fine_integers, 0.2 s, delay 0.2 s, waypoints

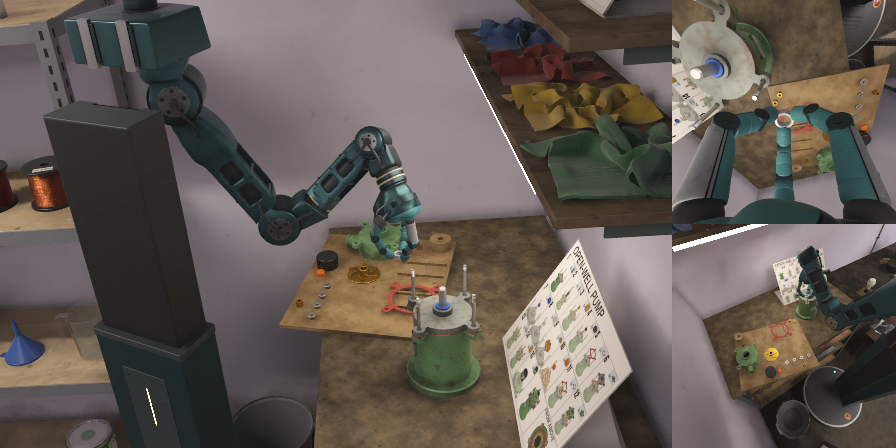R 250 -382 263, 0 0 -100, 46 89 1, 18, tips 0 -17 151, 15 9 151, -15 9 152. Base. Camera -928 -946 1041, 75 46 -47, 48 -87 -8
25024,-38246,26319,7395,30501,69,1818,0,-1684,15138,1529,883,15149,-1531,884,15165,0,0,0

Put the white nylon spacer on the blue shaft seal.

22285,-47173,27939,7528,30461,-45,352,0,-1014,14834,694,420,14771,-603,325,14630,-18,0,10
